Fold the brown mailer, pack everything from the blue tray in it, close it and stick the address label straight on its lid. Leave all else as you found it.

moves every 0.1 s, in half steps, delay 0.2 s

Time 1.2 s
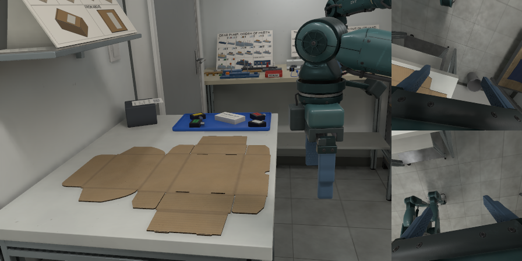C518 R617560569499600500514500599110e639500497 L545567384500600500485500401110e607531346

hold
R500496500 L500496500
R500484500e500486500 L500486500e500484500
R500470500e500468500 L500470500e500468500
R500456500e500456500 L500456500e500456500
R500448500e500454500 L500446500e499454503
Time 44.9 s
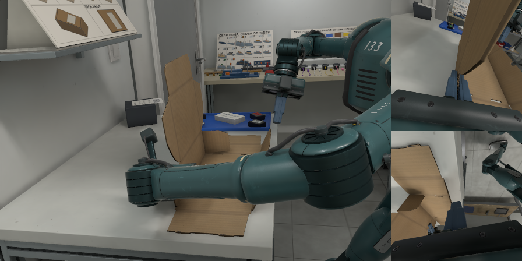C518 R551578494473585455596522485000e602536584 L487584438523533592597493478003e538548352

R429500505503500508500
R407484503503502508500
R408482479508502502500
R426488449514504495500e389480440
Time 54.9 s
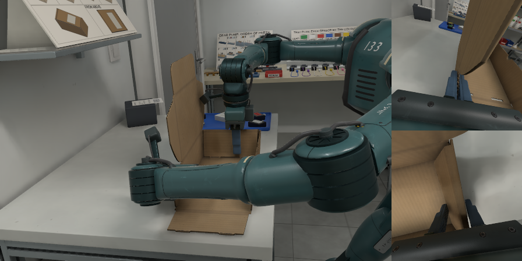C518 R522592484502600509522490597038e556533545 L488584438522534592597498478003e539548351

R505500518504500499490
R503502512506500498490
R502500506506500498490
R501500504504500499490
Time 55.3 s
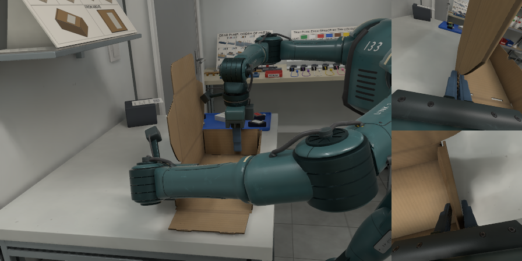C518 R523591487503599511523488597023e557533546 L488584439522534591597498477003e539548351

R501500504503500501490
hold
R501502502502500499490
R500502500502500499492
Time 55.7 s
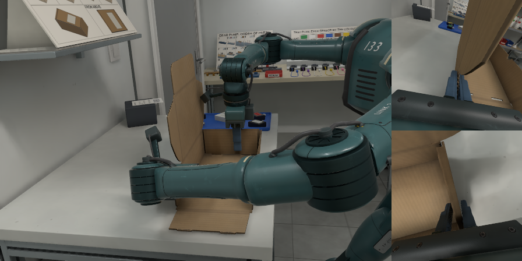C518 R523591487503599512523487597020e556532546 L488584439522534592597498477003e539548351

R500502500502500499492
R500502500504498499493
R500504500502498499500
R501504497491500501500
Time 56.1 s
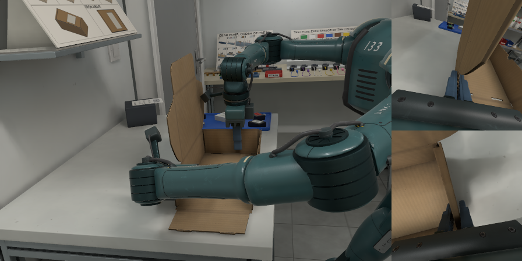C518 R523591487502599511523489597014e557533547 L488584439522534592597498478003e539548351

R499504496479500505500
R499504496483500504494
R501502497496498501495
R501502497502498499495
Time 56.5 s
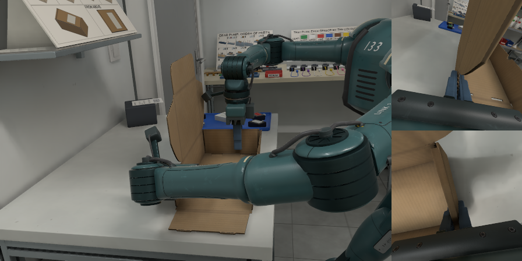C518 R523592487499600500523500597010e559534551 L488584439522534591597498477003e539548351

R501502497499498498495
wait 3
L498502497500500500515
hold
L499502498
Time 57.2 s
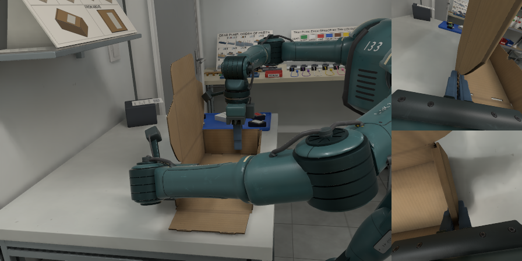C518 R523592487499600500523500597009e560535551 L488584439522534591597498477003e539548351

hold
L494498477503500501500
L482494435505500497500
L474490399505500497500
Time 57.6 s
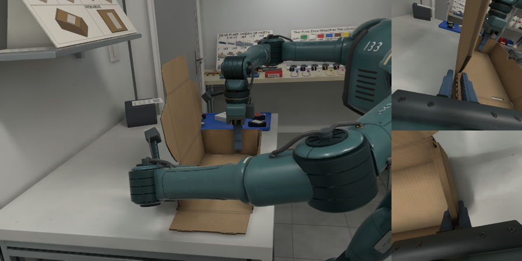C518 R523592487500600500523500597009e560535551 L488584438522534591597498477018e539548351

L473488387503500498500
R499506498 L469494409493500507500
R499516498 L458502446476502521500
R500524500 L460508488469504529482
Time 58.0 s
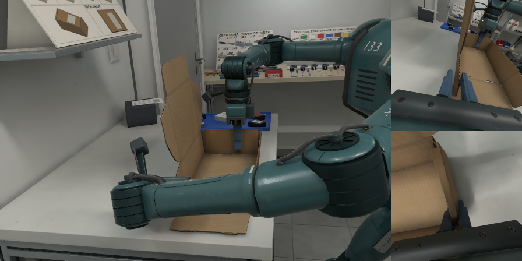C518 R523592487499600500522500597009e560535551 L484582421522531592597497478018e542548348

R500534500 L476512521470504528500
R500538500 L494514541476502521500e493476500
R500536500499500498500e499512498 L500512546478502517500
L499508534485502513500
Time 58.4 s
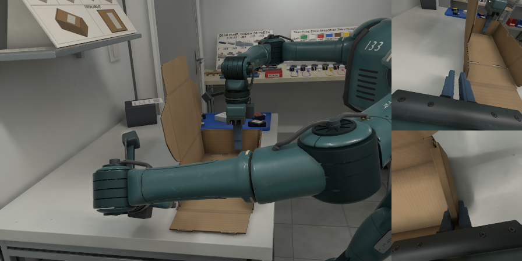C518 R523592487499600500523500597009e560535551 L477583416517550585596509475006e539544350

L498504518493502507500
hold
hold
hold
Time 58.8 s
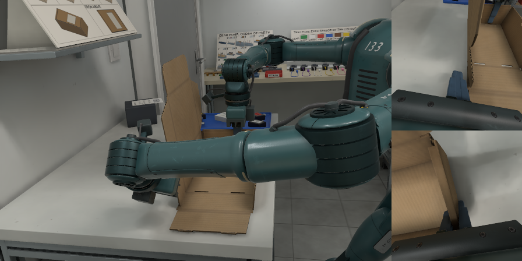C518 R523593487499600500523500597009e559535551 L478585422513561578595516472000e539540350

hold
hold
L496502501
L493504500
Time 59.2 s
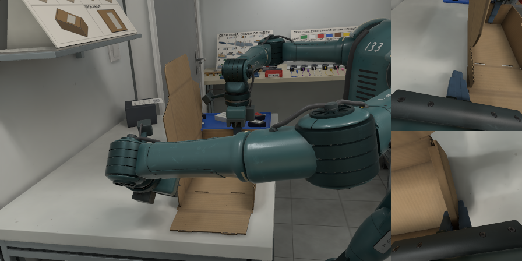C518 R523593487499600500523500597009e560535551 L478585423513561578595516472000e539540350

hold
hold
L498502501
L502502499
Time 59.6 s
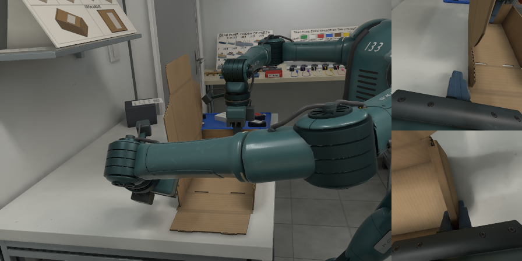C518 R523593487499600500523500597009e560535551 L477585422513561578595516472000e538540351

R502518499 L520498494497498507500
R502512499 L541496489496498512500
R502510499 L554496490496498519500
L554498494494498523500
L556498503492496527500
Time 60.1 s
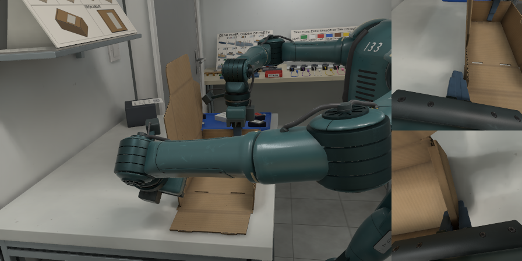C518 R523593487499600500523500597009e560535551 L480585422510562578594519473000e543539345

L558500514489496530500
L558500531486494529500
L552500551484492530500
L539500568478488527500
